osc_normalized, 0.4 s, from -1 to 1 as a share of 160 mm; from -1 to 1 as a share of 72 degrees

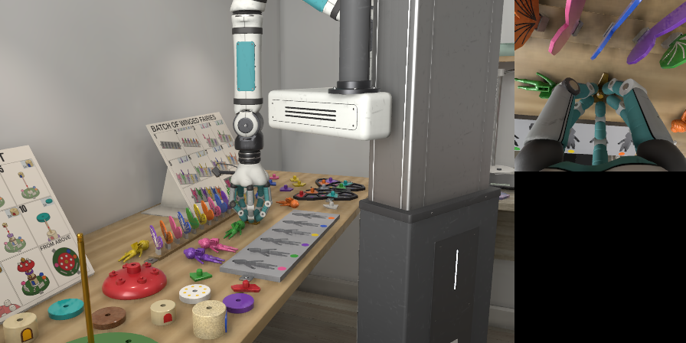R 375 124 21, 0 -1 -100, -28 -96 0, 22, tips 0 -19 146, 18 -6 146, 11 15 146, -11 15 147, -18 -6 146. Base. Camera -652 801 407, 81 -55 -21, -57 -82 -2

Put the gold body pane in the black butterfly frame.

[0.011, 0.015, -0.006, 0.000, 0.000, 0.000, 0.85, 0.000, 0.032, 0.003, -0.013, 0.005, 0.001, -0.024, -0.024, -0.003, 0.025, -0.034, -0.002, 0.026, 0.009, 0.001, 0.000, 0.000, 0.000]
